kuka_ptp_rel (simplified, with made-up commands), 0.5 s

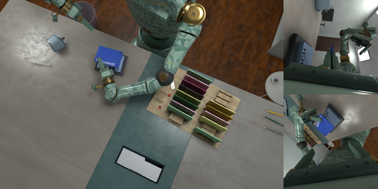R joints 86 65 -48 122 -89 103 -138, 415 -189 986, -12 62 -77, -28 -77 -57, 110. L joints 82 12 -91 57 -36 90 -51, 501 -79 851, -52 -85 4, -7 9 99, 3. Torso joints 184. Base. Camera 765 429 1991, -20 -17 -96, -59 81 -2

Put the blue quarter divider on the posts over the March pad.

L: PTP_REL {A1 -2.54, A2 -2.87, A3 -0.80, A4 -6.53, A5 -2.09, A6 4.30, A7 -4.91}
L: GRIP(45.9)
